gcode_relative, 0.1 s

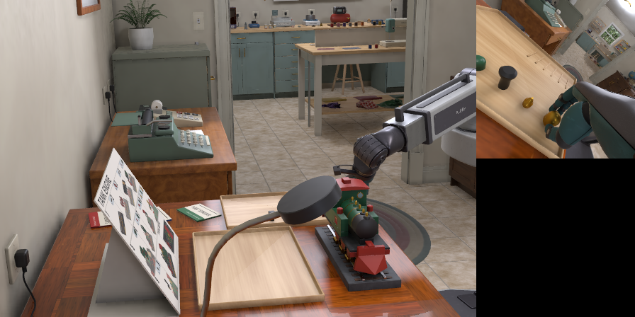R 526 103 25, 0 -1 -100, -12 -99 1, 21, tips 15 29 122, 24 65 123, 6 65 122, -8 31 76, -18 32 68. Base. Camera 1218 1713 659, -21 -94 -26, -97 23 -3

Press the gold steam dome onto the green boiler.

G91 G1 X-0.2 Y0.0 Z3.6 A0.0 B0.0 C0.0 S6.3
M100 (thumb) 1.0 1.9 -1.1
M100 (index) -0.3 -2.4 -0.5
M100 (middle) 0.1 -2.1 -1.0
M100 (ring) 0.1 -0.8 -2.6
M100 (little) 0.5 -0.3 -2.6
